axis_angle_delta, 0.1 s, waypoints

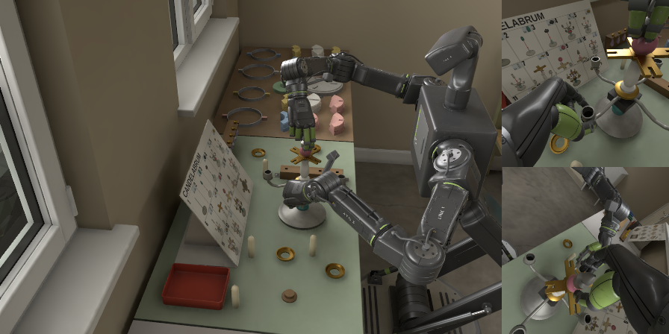R 447 57 286, 0 0 -100, -30 95 0, 34, tips 15 23 124, 23 72 126, 6 71 125, -10 40 63, -21 39 57. L 444 176 161, -16 -50 -85, -95 32 0, 12, tips 15 -28 124, 15 -66 125, 7 -45 65, -10 -42 58, -22 -41 52. Base. Camera 418 1376 1106, 12 -81 -57, -99 -14 -2

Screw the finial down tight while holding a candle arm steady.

right position: 0.0 0.0 0.0; rotation: 0.00 0.00 1.00 25.5; thumb: 0.0 0.0 0.0; index: 0.0 0.0 0.0; middle: 0.0 0.0 0.0; ring: 0.0 0.0 0.2; little: 0.0 0.0 0.1
left position: 0.0 0.0 0.0; rotation: 0.65 -0.07 0.75 0.2; gripper: 0.0; thumb: 0.1 -0.7 -0.2; index: 0.1 0.7 -0.2; middle: 0.0 0.0 -0.1; ring: 0.0 0.0 0.0; little: 0.1 0.0 0.0
base: -0.1 0.0 0.0
